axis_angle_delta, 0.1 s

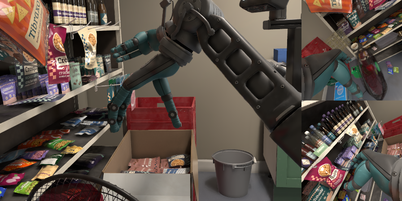R 612 -30 1102, 89 33 -31, 30 -94 -14, 62, tips 15 8 124, 21 85 126, 4 85 125, -13 86 121. L 500 332 981, 0 0 -100, -100 0 0, 96, tips 15 12 123, 21 -106 124, 4 -106 125, -13 -107 122. Base. Camera 438 959 1159, 8 -97 -21, -100 -7 -5

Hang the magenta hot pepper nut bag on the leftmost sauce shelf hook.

right position: -2.8 -0.2 -0.2; rotation: 0.21 0.98 0.00 2.1; gripper: 6.2; thumb: 0.0 0.0 0.0; middle: 0.0 0.0 0.0; ring: 0.0 0.0 0.0
left position: 0.0 0.0 0.0
base: 0.0 0.0 0.0
